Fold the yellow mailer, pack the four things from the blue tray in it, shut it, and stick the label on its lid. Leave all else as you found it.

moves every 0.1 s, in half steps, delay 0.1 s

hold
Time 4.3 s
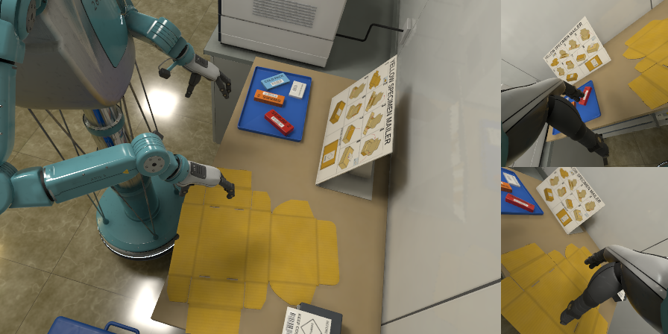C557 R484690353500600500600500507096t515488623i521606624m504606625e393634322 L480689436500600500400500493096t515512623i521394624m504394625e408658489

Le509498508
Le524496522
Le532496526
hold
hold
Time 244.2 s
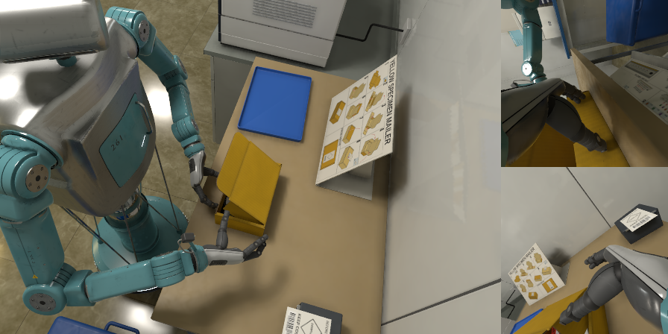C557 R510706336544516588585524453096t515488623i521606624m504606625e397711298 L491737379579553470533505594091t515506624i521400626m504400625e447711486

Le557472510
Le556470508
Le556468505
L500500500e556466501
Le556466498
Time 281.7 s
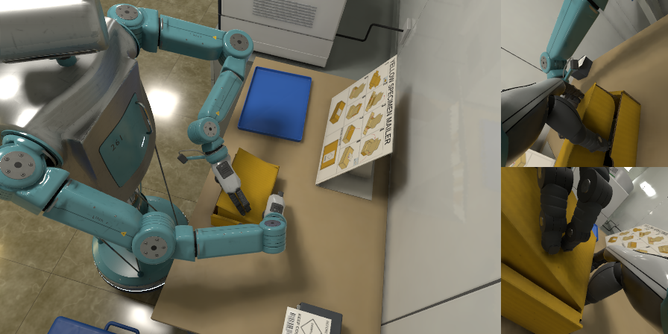C557 R531738362499598520533481593067t515509627i520589627m504593625e457685320 L502721365523597493447519583093t518507624i520397625m504399625e499664458

Rt500491498i501506499 L494508499512498509500
Rt500492499i501505499m500503500 L493506498514492509500t494496500
Ri500504499 L492504496512486509500i502509503
Rt500496500m500502500 L491504494509484508500i502510503
L489504496509482508500
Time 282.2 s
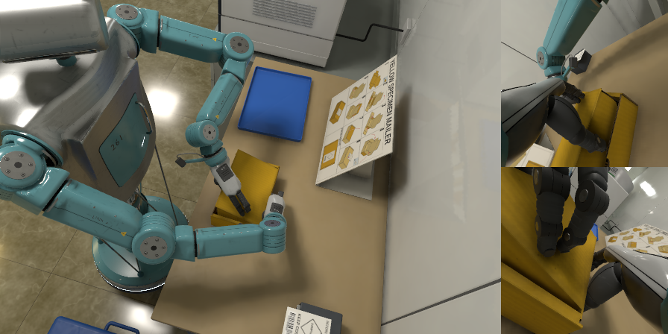C557 R531738362499598520533482593082t515499625i521595626m504597625e457685320 L501721365518598500439511579092t515505624i521398625m504399625e500663454

L492502496508486507500
Rt501499499i500501500 L495504496506494505500
hold
Lt500498501
Rt500499500 Lt501498501
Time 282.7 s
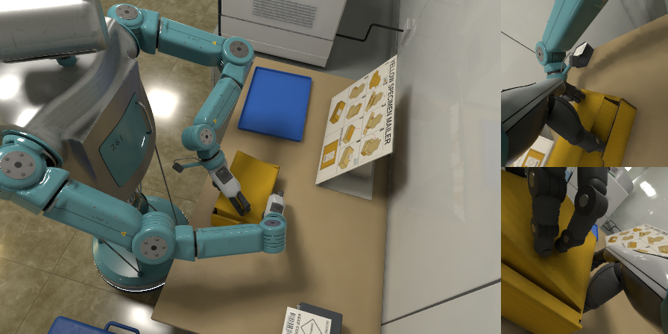C557 R531738362499598520533482593085t515497624i521597625m504598625e457685320 L500720364515599505432507573090t512505624i522400626m504399625e500664449

L493506498502494503500i501508501
L490506493501482504500t502498500
L487506490501474504500t502498500i500506501
Rt500499500i500501500m500501500 L486506491501470504500t502501501e492508459
L488508494503474508500t501504501i500503501
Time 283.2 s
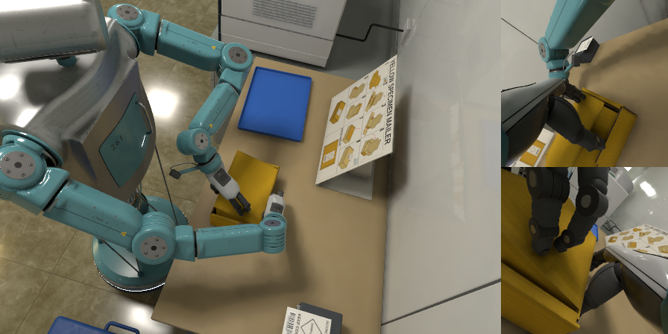C557 R531738362499598520533482593086t515496625i521597625m504598625e457685320 L498720362513599506422506563087t514503624i522402626m504399625e499666445

L492508499506486508500t501504500
Li500503501
hold
L500500500500500500500i500504501
Li500504501
